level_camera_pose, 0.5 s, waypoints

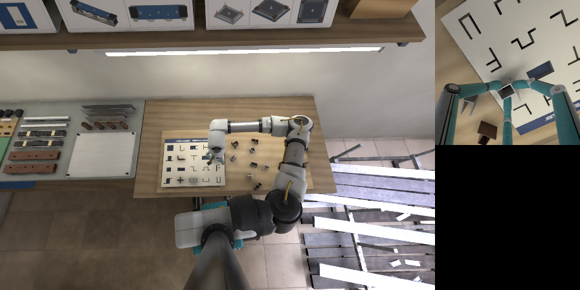R -3 1073 333, 1 100 5, -53 -4 85, 22, tips 0 -18 199, 15 8 199, -16 9 199. Base. Camera 1976, 0 93 36, 100 0 0
R499768333501600505447496585022t500500500i500500500m500500500 B500500500

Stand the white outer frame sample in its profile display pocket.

R499771333501600505447496585007t500501500i499500500m501499500
